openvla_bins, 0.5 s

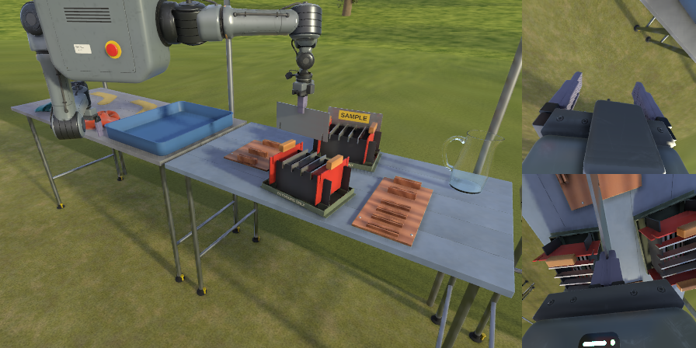R 176 -276 1394, 0 88 48, 63 -37 68, 3. L -814 -195 1542, 0 88 48, 99 8 -15, 94. Base. Camera 1592, 0 -88 -48

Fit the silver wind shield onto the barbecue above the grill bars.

170 158 51 128 135 132 0 128 128 128 128 128 128 255 128 128 128
